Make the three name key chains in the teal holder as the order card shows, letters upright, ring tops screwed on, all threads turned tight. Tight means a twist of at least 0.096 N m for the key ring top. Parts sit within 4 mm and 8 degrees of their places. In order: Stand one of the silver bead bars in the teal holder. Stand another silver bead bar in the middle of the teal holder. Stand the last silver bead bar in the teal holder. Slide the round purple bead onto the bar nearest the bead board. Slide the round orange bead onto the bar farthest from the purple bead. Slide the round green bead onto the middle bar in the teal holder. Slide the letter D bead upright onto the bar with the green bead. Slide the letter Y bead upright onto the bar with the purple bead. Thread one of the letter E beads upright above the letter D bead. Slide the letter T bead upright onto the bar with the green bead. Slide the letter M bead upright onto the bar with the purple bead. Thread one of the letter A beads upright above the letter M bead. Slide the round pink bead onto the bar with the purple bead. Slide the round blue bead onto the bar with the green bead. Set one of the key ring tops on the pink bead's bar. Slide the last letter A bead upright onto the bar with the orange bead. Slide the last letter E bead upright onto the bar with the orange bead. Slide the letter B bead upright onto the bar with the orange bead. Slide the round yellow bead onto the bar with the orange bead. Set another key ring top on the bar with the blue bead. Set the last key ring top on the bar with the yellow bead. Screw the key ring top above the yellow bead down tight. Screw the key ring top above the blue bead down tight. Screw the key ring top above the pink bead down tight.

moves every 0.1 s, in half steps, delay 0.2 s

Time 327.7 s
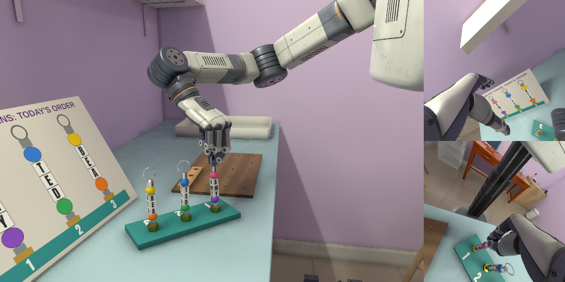C515 R500557422501600500585499447000t515541625i524551626m507552626r490540566l479539559e536512484 L445469412500600500598500479096t515512623i521394624m504394625r487393622l472396602e485452331

R501500502501590502500t503518492r500500497
R501500502500606500500r500500497l501500498
R501500502500612500500r500500497l500500498
R500500500500612500500m499490495r500500497l500500498
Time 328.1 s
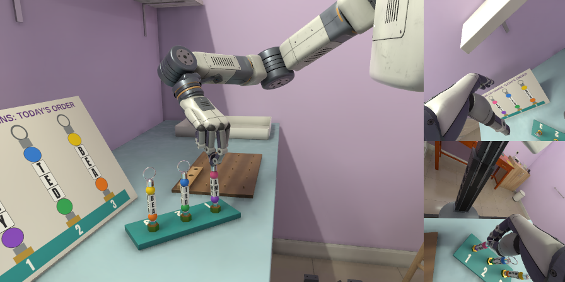C515 R500557421500600500557500418000t514544623i524550625m506552625r490540563l479539556e545514490 L445469412500600500598500479096t515512623i521394624m504394625r487393622l472396602e485452331

R500498500501610502500
R500498500501608502500i497489495r500501497l500501498e571514521
R502498499501608502500e571552489
R502500499501610502500e560570466
